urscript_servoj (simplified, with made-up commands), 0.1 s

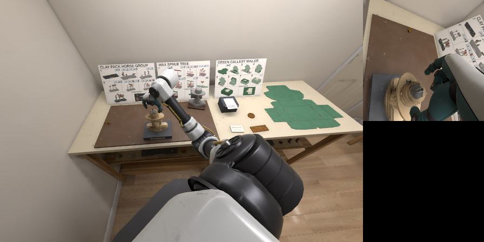R joints 23 24 117 36 -100 -3, 490 -284 227, 0 0 -100, 94 34 0, 45, tips 15 8 119, 14 94 125, 6 43 74, -10 40 66, -21 39 59. Torso joints 446. Base. Head -45 50. Camera 46 -59 694, 45 -45 -77, -71 -71 0
servoj([0.4036, 0.4194, 2.0366, 0.6247, -1.7431, -0.0523])
rq_move(134)
set_thumb([0.015, 0.008, 0.119])
set_index([0.014, 0.094, 0.125])
set_middle([0.006, 0.043, 0.074])
set_ring([-0.010, 0.040, 0.066])
set_little([-0.021, 0.039, 0.059])
set_torso([0.446])
set_base([0.000, 0.000, 0.0000])
set_head([-0.7871, 0.8714])

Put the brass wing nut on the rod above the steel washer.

servoj([0.4423, 0.4263, 2.0500, 0.6429, -1.7901, -0.0318])
rq_move(72)
set_thumb([0.015, -0.012, 0.123])
set_index([0.015, 0.104, 0.124])
set_base([0.000, 0.000, -0.0004])
set_head([-0.7857, 0.8716])
